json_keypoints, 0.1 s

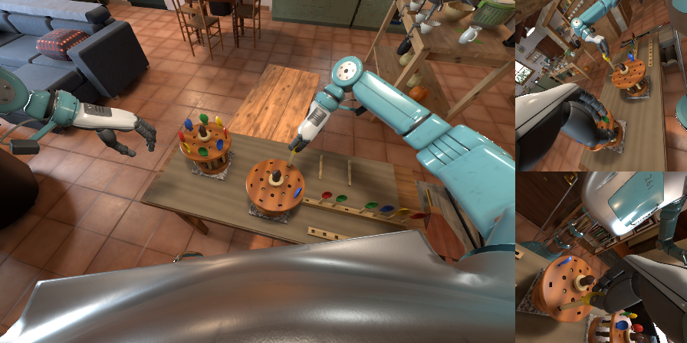R 431 -180 340, 15 20 -97, -71 71 4, 5, tips 15 35 124, 21 54 126, 4 56 125. L 407 248 425, 0 0 -100, -39 92 0, 28, tips 15 -25 125, 22 -68 126, 4 -68 125. Base. Camera 86 -9 782, 52 -7 -85, -13 -99 0
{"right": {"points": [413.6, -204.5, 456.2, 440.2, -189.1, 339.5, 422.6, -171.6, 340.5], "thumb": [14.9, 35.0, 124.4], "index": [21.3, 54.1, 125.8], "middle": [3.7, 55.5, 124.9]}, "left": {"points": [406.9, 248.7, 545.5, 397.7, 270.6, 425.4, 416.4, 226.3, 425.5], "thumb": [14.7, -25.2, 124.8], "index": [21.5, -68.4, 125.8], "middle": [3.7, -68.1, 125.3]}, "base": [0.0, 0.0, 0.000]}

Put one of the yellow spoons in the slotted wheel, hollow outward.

{"right": {"points": [417.6, -202.6, 448.8, 441.2, -186.2, 331.9, 426.9, -172.2, 332.7], "thumb": [17.5, 48.0, 120.4], "index": [20.4, 44.6, 122.5], "middle": [4.3, 51.8, 123.6]}, "left": {"points": [407.4, 249.2, 545.2, 398.1, 271.1, 425.1, 416.9, 226.8, 425.2], "thumb": [14.9, -24.5, 124.8], "index": [21.5, -67.6, 125.8], "middle": [3.7, -68.5, 125.3]}}
